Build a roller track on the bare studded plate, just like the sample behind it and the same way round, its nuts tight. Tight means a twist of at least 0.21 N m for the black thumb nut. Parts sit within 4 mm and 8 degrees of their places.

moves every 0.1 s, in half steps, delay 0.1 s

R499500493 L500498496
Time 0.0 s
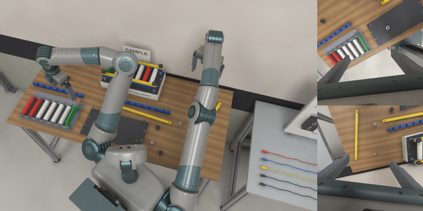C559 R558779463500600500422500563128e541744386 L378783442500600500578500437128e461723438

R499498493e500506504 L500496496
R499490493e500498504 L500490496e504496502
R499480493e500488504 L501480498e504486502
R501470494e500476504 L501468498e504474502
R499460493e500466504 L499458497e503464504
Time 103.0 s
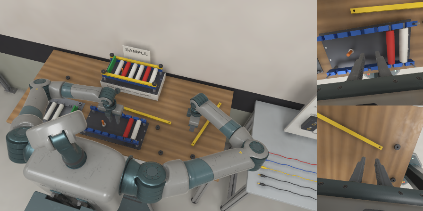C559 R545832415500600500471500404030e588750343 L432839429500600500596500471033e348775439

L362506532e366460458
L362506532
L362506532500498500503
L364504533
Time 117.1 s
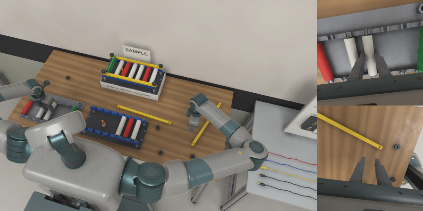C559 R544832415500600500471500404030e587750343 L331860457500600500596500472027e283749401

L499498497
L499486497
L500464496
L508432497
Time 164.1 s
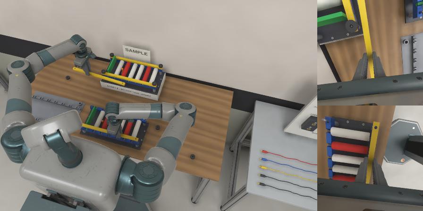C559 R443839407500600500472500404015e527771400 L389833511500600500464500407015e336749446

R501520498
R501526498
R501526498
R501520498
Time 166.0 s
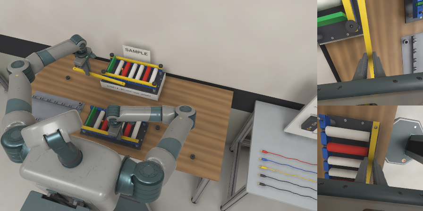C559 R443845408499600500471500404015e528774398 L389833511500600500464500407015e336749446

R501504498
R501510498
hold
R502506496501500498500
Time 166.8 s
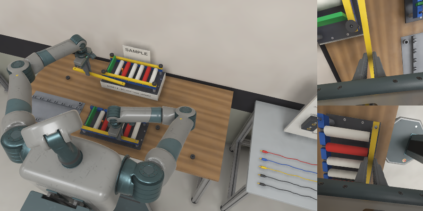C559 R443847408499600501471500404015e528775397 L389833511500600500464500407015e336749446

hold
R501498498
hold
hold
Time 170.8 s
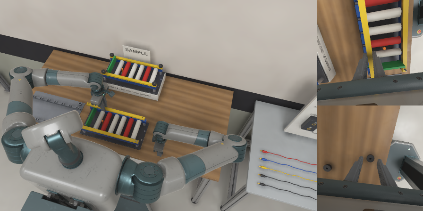C559 R501855389500600500472500404044e575765356 L419835449500600500471500404015e335757443

R499534497 L507514517
R499516497 L503518508e510502503
L498518499e506504501
L497514496
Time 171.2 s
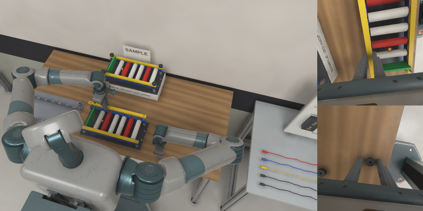C559 R501862389500600500472500404044e574769355 L421838452500600500472500404015e337758444

L498516495
L498520495
L499526497
L499526497
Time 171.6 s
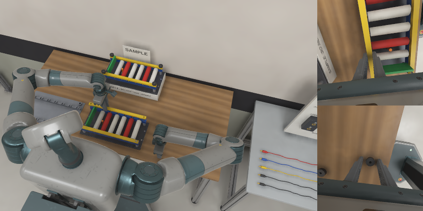C559 R501862389500600500472500404044e574769355 L421841452500600500472500404015e337759443

L498520499
hold
hold
hold
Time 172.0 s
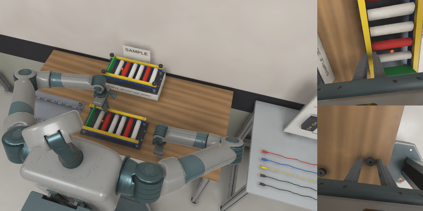C559 R501862389500600500472500404044e574769355 L421845452500600500472500404015e337761443

L501504498
L501510498
L501512498
hold
L499500497
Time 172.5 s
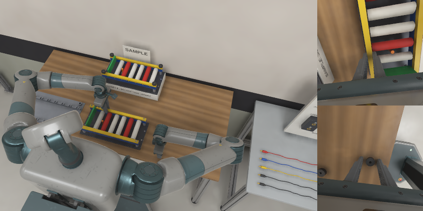C559 R501862389500600500472500404044e574769355 L421847452500600500472500404015e338762443

hold
hold
hold
L499498497500500500510
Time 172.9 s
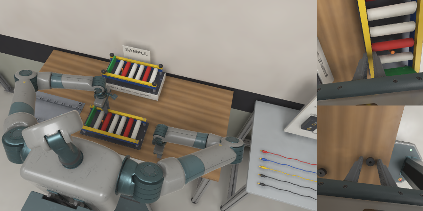C559 R501862389500600500472500404044e574769355 L421847452500600500472500404015e338762443

hold
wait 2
L500498500
hold
R499498497500500500460
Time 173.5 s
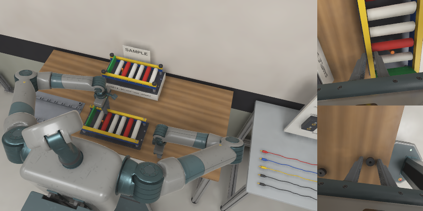C559 R501862389500600500472500404044e574769355 L421847452500600500472500404025e338762443

R499498497500500500460
R499498497500500500460
R498498499500500500490
R500496500500500500490 L499494497
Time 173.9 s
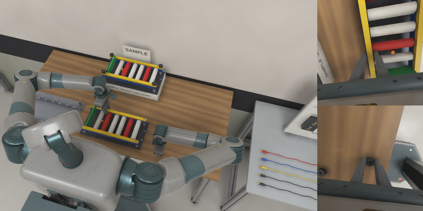C559 R501862389500600500472500404026e574769355 L421847452500600500472500404025e338762443

R504476497500500500490 L499474497
R513454496 L507452495500500500503
R540434487 L538444488
R571430476 L573452477500500500504
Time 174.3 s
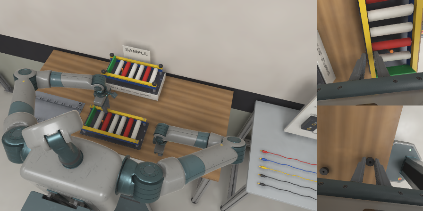C559 R502858389500600500472500404026e575767355 L421842452500600500472500404028e338760443

R600434468 L607474467
R615442465 L625494463502500501503
R622448464e555420384 L631510460e636520516
R623450462 L631516460
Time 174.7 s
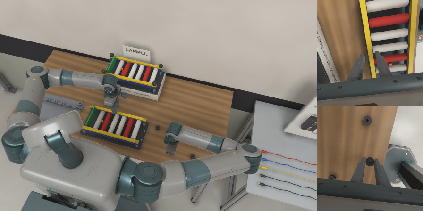C559 R518847384500600500472500404026e584756341 L439838446500600500472500404033e352761447

R621450461 L630514461500500500500
R620450463 L630514461500500500505
R620450463 L630514461
R620450463 L630514461501500498503
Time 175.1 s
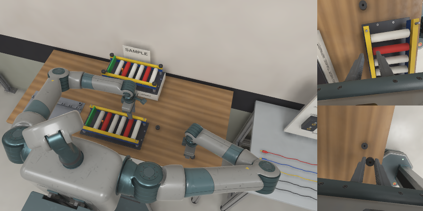C559 R540839378500600500472500404026e591743319 L462841440499600500472499404038e375764447

R618450464 L629514463
R611456467 L627516462501502498503e628510465
R585478474 L620524463e622510459
R557502482 L607532467
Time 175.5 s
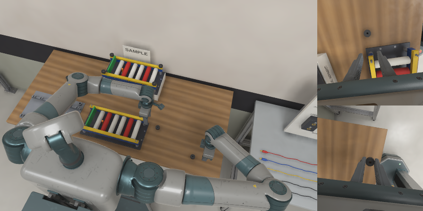C559 R560831371500600500472500404026e591735300 L484844433499600500471499404044e398767442

R528512490 L575542478
L542546488
L513536496
hold
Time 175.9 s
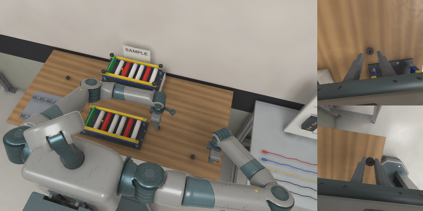C559 R566833370500600500472500404026e591734295 L497852429499600500471499404044e413770435

hold
hold
hold
L498518499501498498500
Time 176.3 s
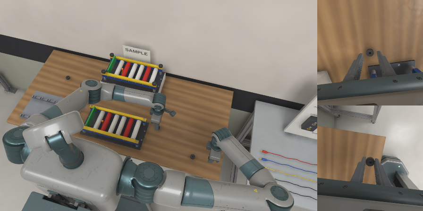C559 R565833370500600500472500404026e591734295 L497853429499600500471500404044e413771434

L498536499
L496550498
L498548499
L498532499
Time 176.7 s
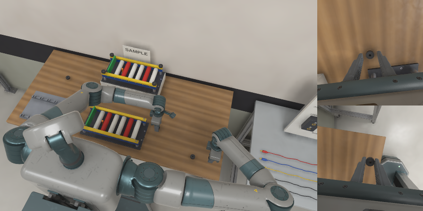C559 R565833370500600500472500404026e591734295 L497859429500600500472500404044e414774433

L498516499
hold
hold
hold
hold
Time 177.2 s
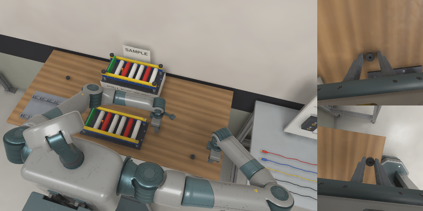C559 R565833370500600500472500404026e591734295 L497863429500600500472500404044e414777432

hold
hold
L496496498
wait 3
L497498501500500500460
L497498501500500500460
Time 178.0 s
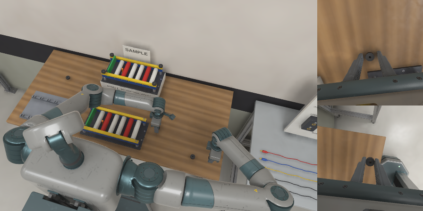C559 R565833370500600500472500404026e591734295 L497862429500600500472500404044e414776432

L498498499500500500469
hold
R496496500 L497494496
R478496504502494501500 L496476498
R453496512502488501500 L496450500
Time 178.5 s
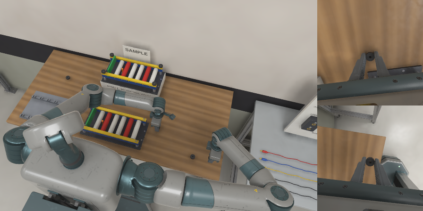C559 R565833370500600500472500404026e591734295 L497862429500600500472500404027e414776432

R420496520500478500500 L490420502e489458526
R397494526500472500500 L478400504e477446535
R382494529500468500500 L453394512
R374494530500466500500e499524607 L426406521
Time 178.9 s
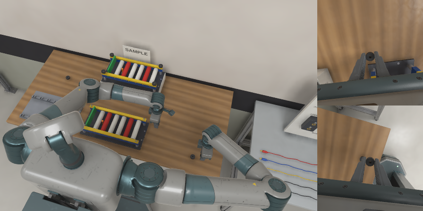C559 R552832374500600500484500401026e592736302 L495849430500600501472501404027e411771436

R372494531500464500500 L401430526
R371494532500464500500 L383456530
R371494532499464502500 L375474532
R371494532499464502500 L370482534
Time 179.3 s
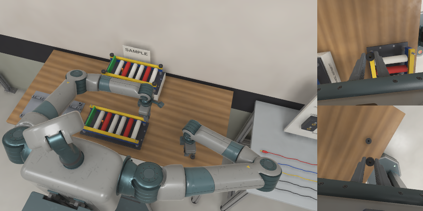C559 R531831380500600500505500400026e591741321 L479838435501600501472501404027e397764444

R372494531500464500500 L370486534e377484520
R373494532500466500500 L371486532e375480515
R372494531502466501500 L373486533
R371494532502464501500e428524645 L371486532
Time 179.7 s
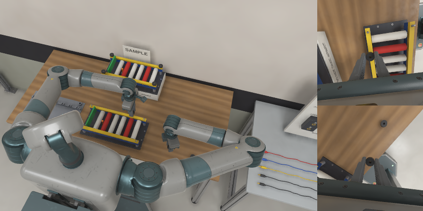C559 R509831386500600500526500403026e585747345 L458835441501600501472501404027e375762448

R372494531502464501500 L373486533
R373494532500464500500 L373486533
R373494532500464500500 L372486535
R373494532500464500500 L373486533
